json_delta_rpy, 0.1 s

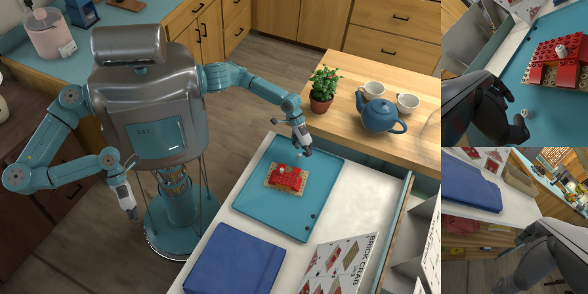R 352 -122 983, 0 0 -100, 99 16 0, 54, tips 15 0 124, 16 95 125, 6 43 74. L 148 569 862, 3 1 -100, -93 -38 -3, 15, tips 17 -25 106, 17 -68 107, 6 -43 74. Base. Camera 1050 115 2130, -62 8 -78, 19 98 -6

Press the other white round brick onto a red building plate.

{}
